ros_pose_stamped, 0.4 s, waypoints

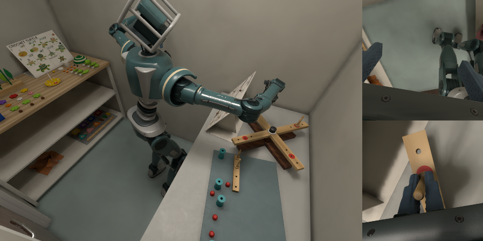R 519 -396 147, 14 29 -95, 90 -45 0, 9. L 284 362 351, 1 0 -100, -1 -100 0, 110. Base. Camera -358 -762 865, 43 56 -71, 79 -61 0
right_pose: {position: {x: 0.5194, y: -0.3956, z: 0.1466}, orientation: {x: -0.839, y: -0.519, z: -0.136, w: 0.087}}
right_gripper: {position: 0.0087}
left_pose: {position: {x: 0.2844, y: 0.3625, z: 0.3507}, orientation: {x: -1.000, y: 0.004, z: -0.003, w: 0.002}}
left_gripper: {position: 0.1100}
base: {forward: 0.0000, left: 0.0000, turn_left: 0.000}

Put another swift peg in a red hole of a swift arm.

right_pose: {position: {x: 0.5222, y: -0.3926, z: 0.1424}, orientation: {x: -0.839, y: -0.519, z: -0.137, w: 0.087}}
right_gripper: {position: 0.0000}
left_pose: {position: {x: 0.2842, y: 0.3623, z: 0.3509}, orientation: {x: -1.000, y: 0.004, z: -0.004, w: 0.003}}
